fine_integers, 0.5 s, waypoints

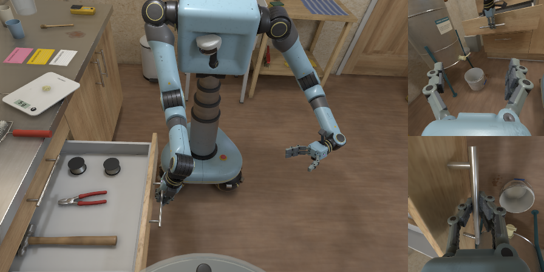R 585 -200 615, 0 -34 -94, 0 94 -34, 5. L 443 350 689, 47 -88 -7, -86 -43 -27, 104. Camera 1147 -126 1550, -69 8 -72, 3 100 8
58520,-20028,61457,-63,30934,-5370,498,44325,35030,68865,15363,-12436,16895,10400

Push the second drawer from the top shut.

58493,-39857,61502,-172,30329,-7885,0,44312,35022,68866,15363,-12439,16895,10400
